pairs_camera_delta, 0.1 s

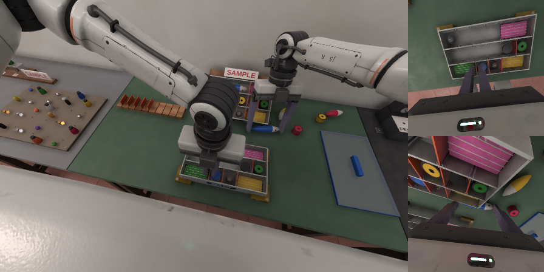R 215 -29 574, -1 77 64, 100 2 0, 104. L 16 96 456, 0 55 84, 98 18 -12, 13. Base. Camera 484, 0 -55 -84

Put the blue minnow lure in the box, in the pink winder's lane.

R: position x=-3 y=+8 z=-12 rotation rx=+0.0 ry=+0.6 rz=+0.3 grip=-3 | L: position x=-10 y=-21 z=-8 rotation rx=+0.0 ry=+0.4 rz=-0.3 | base forward=+0 left=+0 turn_left=+0.0
